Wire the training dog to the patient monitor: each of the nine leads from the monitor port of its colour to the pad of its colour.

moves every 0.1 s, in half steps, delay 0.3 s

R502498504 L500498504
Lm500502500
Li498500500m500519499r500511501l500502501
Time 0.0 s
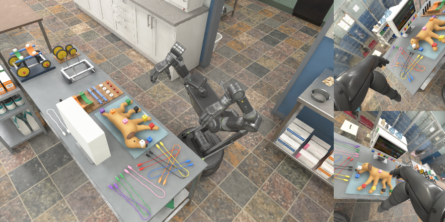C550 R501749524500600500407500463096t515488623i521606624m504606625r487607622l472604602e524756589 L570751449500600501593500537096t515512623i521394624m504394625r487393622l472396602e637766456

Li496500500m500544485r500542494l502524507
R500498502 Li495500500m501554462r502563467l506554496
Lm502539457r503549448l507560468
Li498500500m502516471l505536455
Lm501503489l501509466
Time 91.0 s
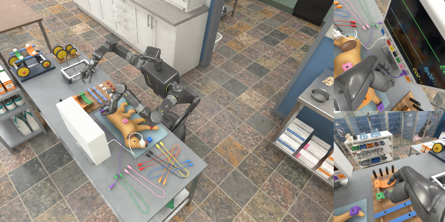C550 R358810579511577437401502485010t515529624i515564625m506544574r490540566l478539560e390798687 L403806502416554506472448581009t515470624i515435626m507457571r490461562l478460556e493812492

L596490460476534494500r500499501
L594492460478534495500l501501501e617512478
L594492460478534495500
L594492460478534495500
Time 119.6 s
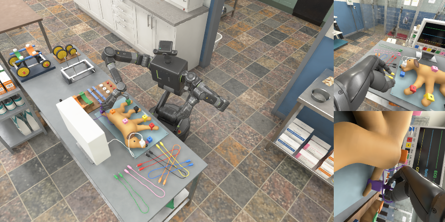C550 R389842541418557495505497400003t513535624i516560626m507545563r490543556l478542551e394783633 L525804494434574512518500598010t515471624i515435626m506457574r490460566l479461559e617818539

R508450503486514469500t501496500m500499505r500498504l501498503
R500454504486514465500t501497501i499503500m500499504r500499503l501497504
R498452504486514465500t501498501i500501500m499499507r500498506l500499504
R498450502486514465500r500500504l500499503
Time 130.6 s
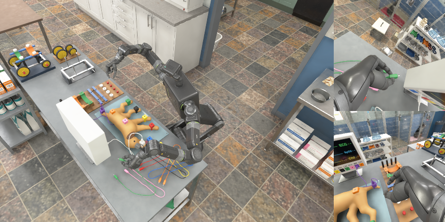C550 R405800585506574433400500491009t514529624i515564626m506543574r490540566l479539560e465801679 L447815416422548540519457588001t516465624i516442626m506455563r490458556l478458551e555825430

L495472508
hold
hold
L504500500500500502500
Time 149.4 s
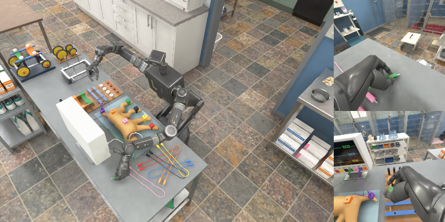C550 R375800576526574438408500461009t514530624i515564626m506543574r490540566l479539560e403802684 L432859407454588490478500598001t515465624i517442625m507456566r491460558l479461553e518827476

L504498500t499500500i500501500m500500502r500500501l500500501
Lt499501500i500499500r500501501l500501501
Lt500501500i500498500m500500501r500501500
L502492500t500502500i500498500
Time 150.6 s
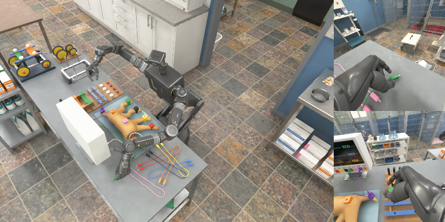C550 R375800576526574438408500461009t514530624i515564626m506543574r490540566l479539560e403802684 L434854409454588489478500598013t515473624i516433626m507457569r491459562l479460555e520825475

Lr499500502
hold
L502496502t500498500i500503500m500500501r500499501
L506482504t500497500i500504499
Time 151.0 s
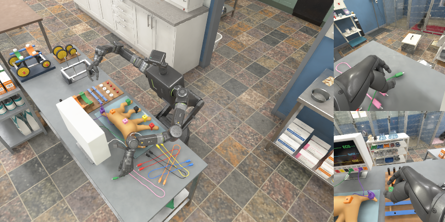C550 R375800576526574438408500461009t514530624i515564626m506543574r490540566l479539560e403802684 L438851412454588490478500598014t515473624i515432626m506456572r491460565l478461558e526826474

L510474503500498500500t501489498i501512497m500500499r500499498l501500499
L504486502t500499500i500502500m500500501r499500500l501500500
L496510500t501493498i501507498m500500499r500500499l501500499
L492518501t499504501i499495501m500500501r500500501l500501501
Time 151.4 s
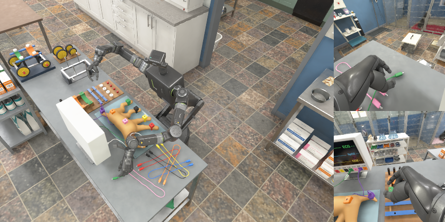C550 R375800576526574438408500461009t514530624i515564626m506543574r490540566l479539560e403802684 L438850412454588490478500598011t515472624i516435625m506456574r490460566l478460559e526825474

L496514498
Ll500500501
hold
Lt500501500
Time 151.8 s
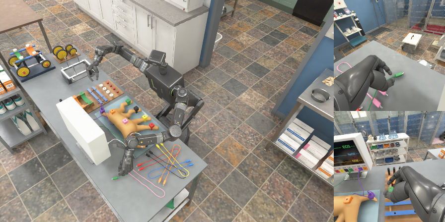C550 R375800576526574438408500461009t514530624i515564626m506543574r490540566l479539560e403802684 L438850412454588490477499597002t516466623i516441624m506456573r490460565l479461559e525825474

hold
hold
L483516485498500500500
L468532472
L468538476
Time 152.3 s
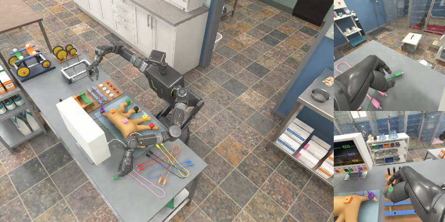C550 R375800576526574438408500461009t514530624i515564626m506543574r490540566l479539560e403802684 L437851412454588490477500597010t515471624i515436625m506456574r490460566l479461560e525826474

L485530487
L500520498
L504512500
hold
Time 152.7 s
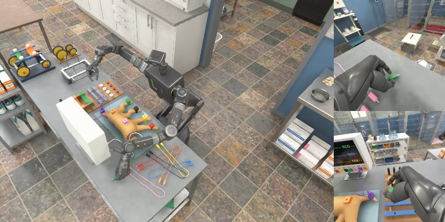C550 R374800576526574438408500461009t514530624i515564626m506543574r490540566l479539560e403802684 L432857408455588489477500597010t515471624i515436625m506456574r490460566l479461560e518826476

hold
hold
Lt500496500i500503500
hold
Lt500496500i500504500
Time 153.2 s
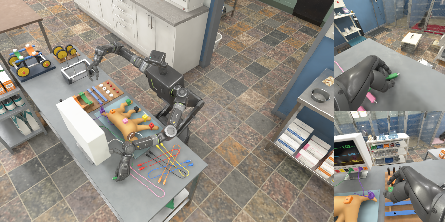C550 R375800576526574438408500461009t514530624i515564626m506543574r490540566l479539560e403802684 L432859407454588489477500597010t515471624i515436625m506456574r490460566l479461560e517828476

Lt500496500i500504500
hold
L502494500t500501500i500499500
L502480500t500492497i501509497m500500499r500500499l500500499e500486498
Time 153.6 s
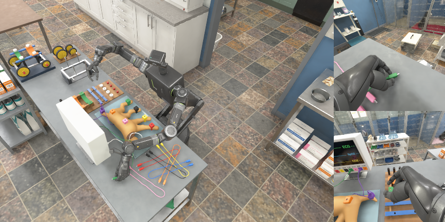C550 R375800576526574438408500461009t514530624i515564626m506543574r490540566l479539560e403802684 L432860407454588489477500597004t515467624i516440625m506456574r490460566l479461560e517828476

L502464500t502483494i503517494m500500497r500500497l501500497e498478498
L502462502t501486495i502513495
L500476502500502500500t501490497i502509497m500500497r500500497l501499497
L500506502m500500497r500500497
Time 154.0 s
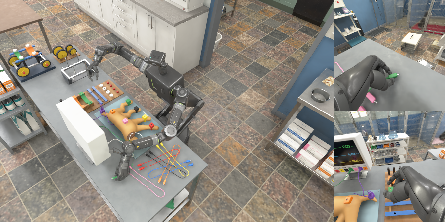C550 R375800576526574438408500461009t514530624i515564626m506543574r490540566l479539560e403802684 L432857407454588489477500597001t515465624i516442625m506456574r490460565l478461559e517827476

L502528500m500500497r500500497l500500498
L502532500i501509497m500500497r500500497l500500498
L502518500500500502500
L502508502m500500497r500499497l500499498
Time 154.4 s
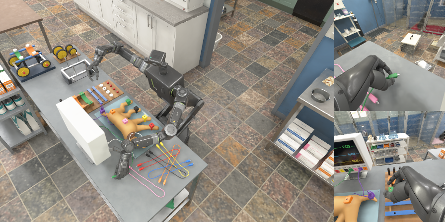C550 R375800576526574438408500461009t514530624i515564626m506543574r490540566l479539560e403802684 L432855407455588489478500598001t515465624i517442625m506456570r490460561l479460556e517825476

hold
Lm500500497r500499498l500499498
hold
Lt502490497m500499498r500499499
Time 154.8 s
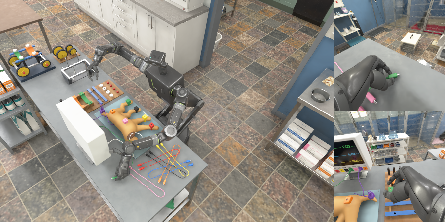C550 R375800576526574438408500461009t514530624i515564626m506543574r490540566l479539560e403802684 L432859407454588489478500598001t515465624i516442625m506456566r490459558l478459553e518827476

Lt501495499i501505499
L504496500t499500500i500501500m500500501r500500501l500500501
L504496498500500498500t500501500i500499500r500501501
Lt500501500i500499500
L502494502t500502500i500498500
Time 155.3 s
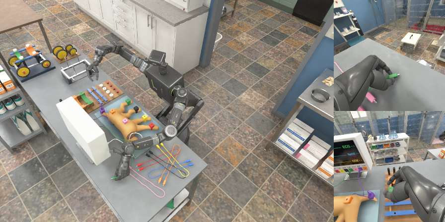C550 R375800576526574438408500461009t514530624i515564626m506543574r490540566l479539560e403802684 L432859407454588489478500598002t515465624i516442625m506455564r490458557l478459552e518827476

L502486502t500503500i499497500
L506474504t500506500i499494500m500501503r500500502l500500502
L510468505m500501505r500501504l500500503
L521466515m500499504l501502505
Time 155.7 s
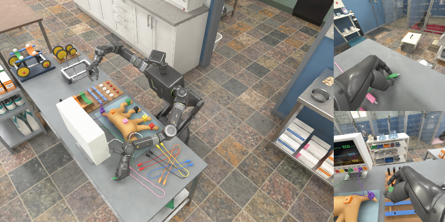C550 R375800576526574438408500461009t514530624i515564626m506543574r490540566l479539560e403802684 L432859407455589489478500598005t515467624i516440625m506455565r490459558l478459552e517827476

L534468524i500498500m500499504l500501503
L534476524m500500502r500500502
L521488515m500500502r500500502l500500502
Lm500500502r500500502
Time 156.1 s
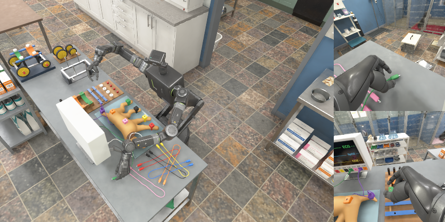C550 R375800576526574438408500461009t514530624i515564626m506543574r490540566l479539560e403802684 L433855408455589489478501598012t515473624i515434625m506456569r490460561l478459555e520825475

Lr500500502
Lm500500502r500500502
L502494502500500502500t500498500i499503500m500501502l501501501
L506476502499500512500t500497499i500504499m500501501l501501500e520494495
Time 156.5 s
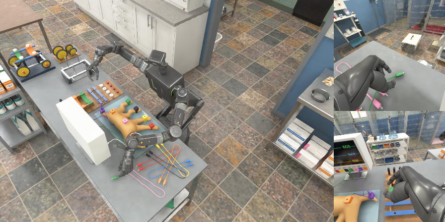C550 R375800576526574438408500461009t514530624i515564626m506543574r490540566l479539560e403802684 L438851412455588489478501597014t515473624i516433626m507456572r490460564l478460559e525826474

L510464503495500522500t501489498i501512497m500500498r500499498l501500498
L514474503494500530500t500499500i500503500m499500500r500500501l501500500
L510500505492500535500t501492498i501508498m500500499r500500499l500500499
L504518502494498530500t499504501i499495501m500500502r500500501l500500501
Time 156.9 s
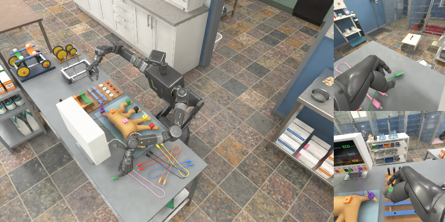C550 R375800576526574438408500461009t514530624i515564626m506543574r490540566l479539560e403802684 L438850412452587489478500598011t515472624i515435625m507457574r490460566l479461560e527825473

L496526500495500522500m500500501
L492522499499500512500l500500501
L494514498
L498504500
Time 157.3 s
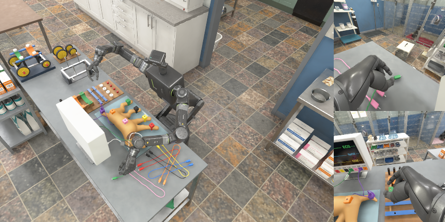C550 R375800576526574438408500461009t514530624i515564626m506543574r490540566l479539560e403802684 L439848412435575485477500597001t516465623i516442624m506457573r491460565l479461559e536830473

hold
hold
hold
L483516485498498500500
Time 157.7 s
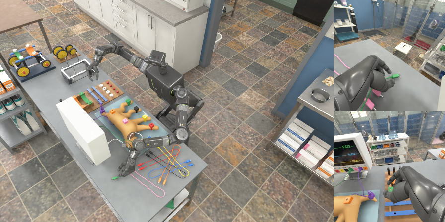C550 R375800576526574438408500461009t514530624i515564626m506543574r490540566l479539560e403802684 L437851412431571484477499597009t515470624i515437625m506456574r491460566l479461559e537833473

L468532472
L470540476498498500500
L487530487
L500520498
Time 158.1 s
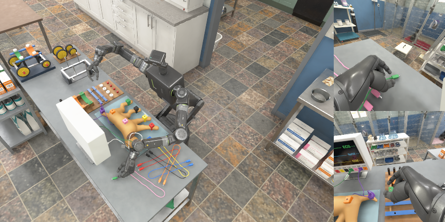C550 R375800576526574438408500461009t514530624i515564626m506543574r490540566l479539560e403802684 L435853410431571483476500597009t515470624i515437625m506456574r491460566l479461559e535833474

L504512500
hold
hold
hold
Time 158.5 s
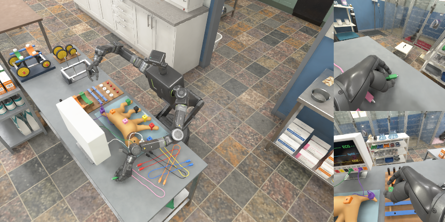C550 R375800576526574438408500461009t514530624i515564626m506543574r490540566l479539560e403802684 L432859407432571483476501597009t515470624i515437625m506456574r491460566l479461559e530836475

Lt500496500i500503500
hold
Lt500496500i500503500
Lt500496500i501504500
hold
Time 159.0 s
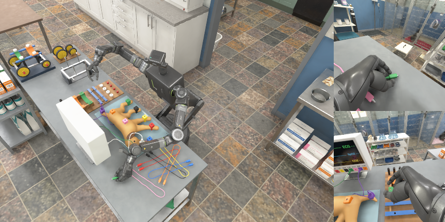C550 R375800576526574438408500461009t514530624i515564626m506543574r490540566l479539560e403802684 L432860407431571482476500597006t515469624i515438625m506457574r491460566l479461559e530836475

L502494500t499500500i500501500
L504482500t500491497i501509497m500500499r499500499l500500499
L504464502498500500500t502482493i503517493m500500497r500500497l500500497e504480496
L511444511496504498500t501487495i502513495r500500497l501500497
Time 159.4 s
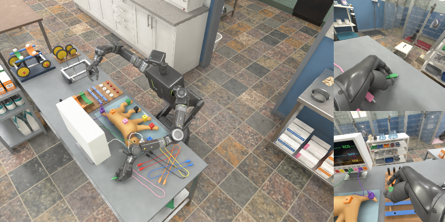C550 R375800576526574438408500461009t514530624i515564626m506543574r490540566l479539560e403802684 L432860407431571482476501597003t516466624i516440626m506457574r491460566l479461559e530836475

L521432521492508495500t501491497i501509497m500500497r500500497
L538426534487516491500m500500497r500500497l501499498
L549426545481520487500m500500497l500500498
L556426555479524485500t502490497i502510496m500500497r500500497l500500498
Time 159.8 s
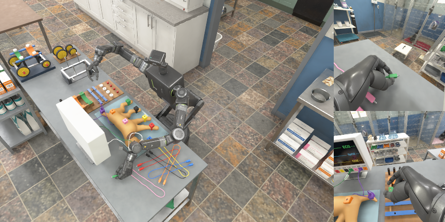C550 R375800576526574438408500461009t514530624i515564626m506543574r490540566l479539560e403801684 L433852408432571482477503597000t515465624i516442625m506456571r490460563l479461557e531833474

L552430561479524485500t502487496i502513495m500500497l500500498
L542428567479524483500t502484495i503515494m500500497r500499497l500499498e558464496
L531426570479524483500t502482493i503517493m500500497l500499498
L517424573479524483500t502480492i503519492m500500497
